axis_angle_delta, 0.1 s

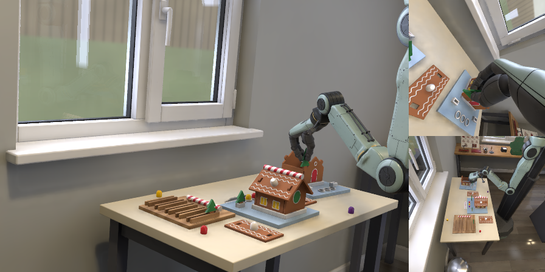R 308 -405 149, -25 -34 -91, 73 -68 5, 1, tips 19 45 148, 30 65 150, 8 67 149, -13 52 67. Base. Camera 524 1464 501, 8 -98 -17, -99 -9 8

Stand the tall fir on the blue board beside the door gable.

position: -1.9 -2.2 -2.3; rotation: -0.92 0.38 -0.14 0.4; gripper: 0.0; thumb: 0.1 1.4 -0.4; index: -0.2 -0.8 -0.3; middle: -0.1 -0.6 -0.3; ring: 0.0 0.0 0.0
base: 0.0 0.0 0.0
